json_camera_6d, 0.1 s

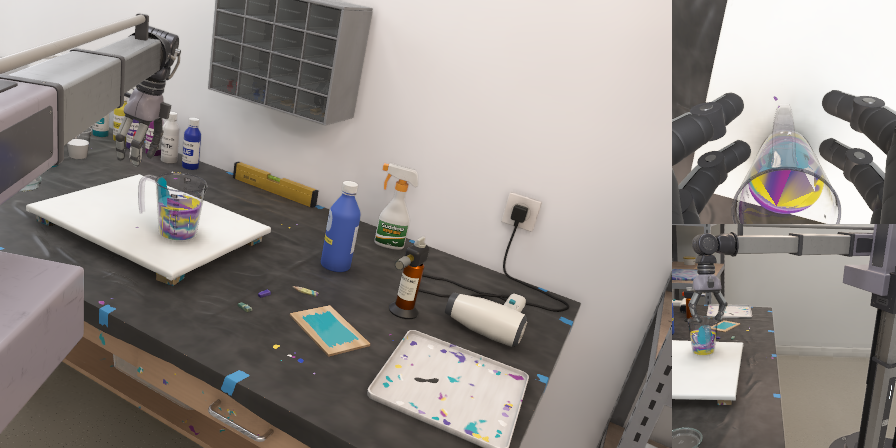R -447 -158 1401, -31 86 40, 18 -36 92, 50, tips 18 -33 146, 18 33 147, -18 33 147, -18 -32 147. Camera 691, 16 -91 -39
{"arm": {"position": [-0.447, -0.158, 1.401], "rotation": [-0.933, -0.357, 0.039, 0.176, -0.360, 0.916], "gripper": 0.050, "thumb": [0.018, -0.033, 0.146], "index": [0.018, 0.033, 0.147], "middle": [-0.018, 0.033, 0.147], "ring": [-0.018, -0.032, 0.147]}}

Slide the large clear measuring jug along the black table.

{"arm": {"position": [-0.452, -0.131, 1.412], "rotation": [-0.933, -0.355, 0.050, 0.185, -0.358, 0.915], "gripper": 0.050, "thumb": [0.018, -0.033, 0.146], "index": [0.018, 0.033, 0.147], "middle": [-0.018, 0.033, 0.147], "ring": [-0.018, -0.032, 0.147]}}
